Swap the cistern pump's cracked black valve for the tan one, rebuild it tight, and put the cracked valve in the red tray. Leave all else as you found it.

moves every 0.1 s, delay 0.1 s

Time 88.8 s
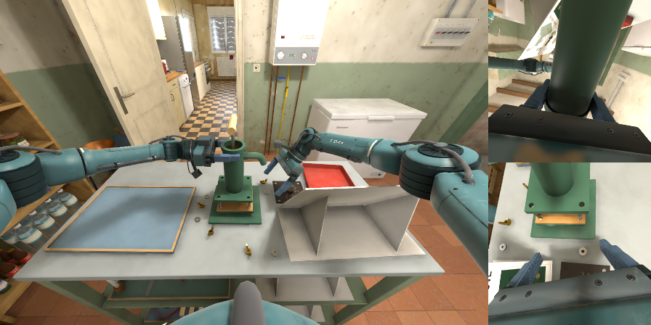C536 R525612365445582486476500597110e583546305 L496569360600501499501501600068e400546300

L503491497501499498500
L503493496501499498500e499498500
L502494497501499497500e499497499
L501496498e500502500
L500495499
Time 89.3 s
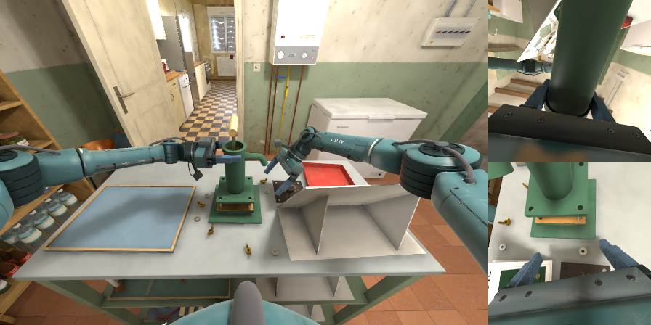C536 R525611365445582486476500597110e583546305 L497570359600501501499500600068e400546300

L501497499
L501495500
L501494499
hold
L501491499
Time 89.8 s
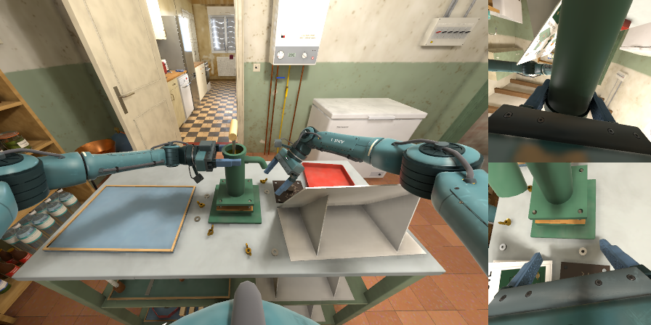C536 R525611365445582486476500597110e583546305 L497572359600501501499500600068e400547300

hold
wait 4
L501488498
L501486498
L501484498
hold
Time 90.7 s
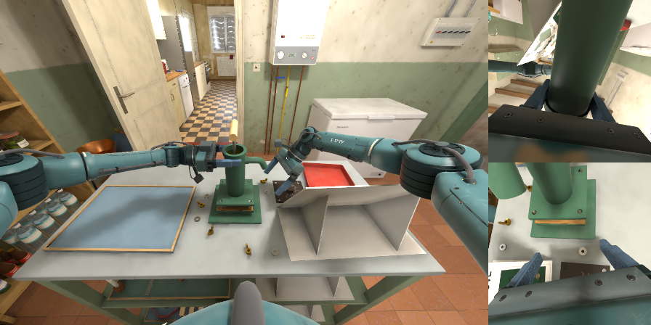C536 R525611365445582486476500597110e583546305 L497572359600501501499500600068e400547300

hold
L501489499
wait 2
R501492495500497500500 L501493499
R502484491500494500492 L501498499
R504469484501488500500 L501501499
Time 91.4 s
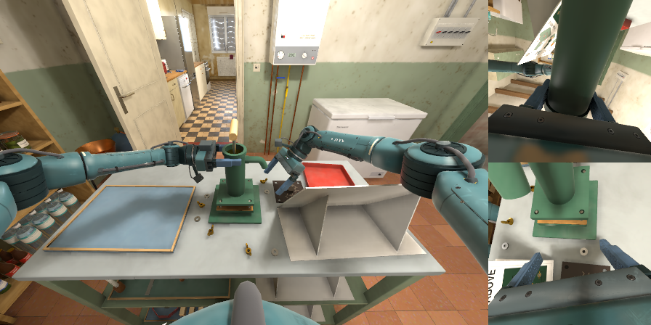C536 R525609364445582485473500596110e583545305 L497572359600501501499500600068e400547300

R506455477501481499486 L501501499
R507446472501476499500 L501499499
R508442470501475499493 L501498499
R508440469501474499500e501468496 L501497499
R509440469501473499493e498467495 L501501499500499499524
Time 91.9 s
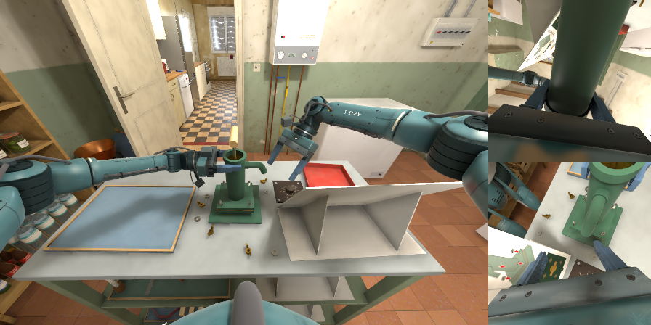C536 R529584352456583467439499579089e587533303 L497577359600501501499500600068e401551301

R509441470500473498500 L502502499
R509441470500473498495 L501502499499500500532
R507450473501472499500 L491504498
R504463476501471500497 L476506499499499501519
R500481480501469501500e487484499 L465505500499498501500
